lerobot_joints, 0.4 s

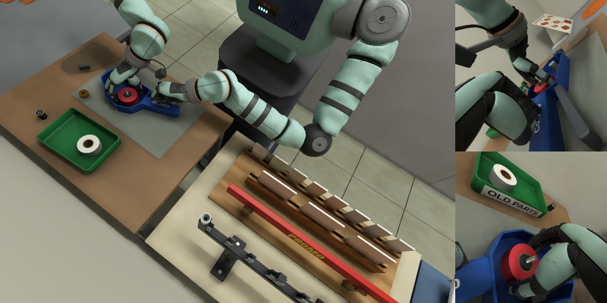R joints 87 68 -98 125 74 -98 152, 460 -246 878, 0 0 -100, 83 -56 0, 53, tips 12 6 105, 21 72 105, 5 72 105. L joints 51 18 -58 106 35 -57 45, 427 -150 890, 23 -37 -90, -48 76 -43, 0, tips 18 -37 67, 14 -43 105, 5 -37 62. Torso joints 235. Base. Camera 719 195 1483, -43 -15 -89, -57 81 14
{"right_j1.pos": 86.9, "right_j2.pos": 68.1, "right_j3.pos": -97.8, "right_j4.pos": 125.4, "right_j5.pos": 74.3, "right_j6.pos": -97.7, "right_j7.pos": 151.9, "right_grip.pos": 66, "right_thumb_x.pos": 12.3, "right_thumb_y.pos": 6.5, "right_thumb_z.pos": 104.5, "right_index_x.pos": 20.6, "right_index_y.pos": 72.3, "right_index_z.pos": 105.4, "right_middle_x.pos": 5.3, "right_middle_y.pos": 72.2, "right_middle_z.pos": 105.1, "left_j1.pos": 51.1, "left_j2.pos": 17.6, "left_j3.pos": -58.1, "left_j4.pos": 105.7, "left_j5.pos": 35.4, "left_j6.pos": -57.0, "left_j7.pos": 45.2, "left_grip.pos": 0, "left_thumb_x.pos": 17.9, "left_thumb_y.pos": -37.0, "left_thumb_z.pos": 67.5, "left_index_x.pos": 14.0, "left_index_y.pos": -42.7, "left_index_z.pos": 105.3, "left_middle_x.pos": 5.2, "left_middle_y.pos": -36.7, "left_middle_z.pos": 62.4, "t1.pos": 235.1, "forward.pos": 0.0, "left.pos": 0.0, "turn_left.pos": 0.0}

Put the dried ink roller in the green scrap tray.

{"right_j1.pos": 88.9, "right_j2.pos": 73.3, "right_j3.pos": -95.6, "right_j4.pos": 128.4, "right_j5.pos": 74.8, "right_j6.pos": -94.5, "right_j7.pos": 143.2, "right_grip.pos": 65, "right_thumb_x.pos": 12.3, "right_thumb_y.pos": 8.9, "right_thumb_z.pos": 104.5, "right_index_x.pos": 20.0, "right_index_y.pos": 70.0, "right_index_z.pos": 105.4, "right_middle_x.pos": 5.3, "right_middle_y.pos": 69.6, "right_middle_z.pos": 105.1, "left_j1.pos": 50.9, "left_j2.pos": 17.3, "left_j3.pos": -58.8, "left_j4.pos": 104.3, "left_j5.pos": 35.1, "left_j6.pos": -56.5, "left_j7.pos": 44.7, "left_grip.pos": 0, "left_thumb_x.pos": 18.4, "left_thumb_y.pos": -37.2, "left_thumb_z.pos": 68.1, "left_index_x.pos": 14.9, "left_index_y.pos": -38.0, "left_index_z.pos": 103.3, "left_middle_x.pos": 5.0, "left_middle_y.pos": -36.3, "left_middle_z.pos": 63.0, "t1.pos": 234.5, "forward.pos": 0.0, "left.pos": 0.1, "turn_left.pos": 0.0}
